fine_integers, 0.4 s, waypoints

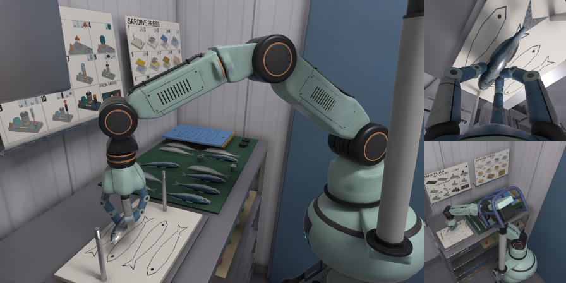R 480 389 976, 0 0 -100, -99 -17 0, 20, tips 0 -25 146, 9 12 142, -6 13 141. Base. Camera 123 815 1381, 31 -88 -36, -94 -35 4
47979,38872,97552,23987,-20259,75,2023,0,-2519,14604,888,1196,14168,-594,1296,14132,0,0,0

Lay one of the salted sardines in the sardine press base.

47011,40693,96687,23165,-21248,-53,537,0,-1000,13993,687,392,13867,-488,292,13830,-71,-31,-2
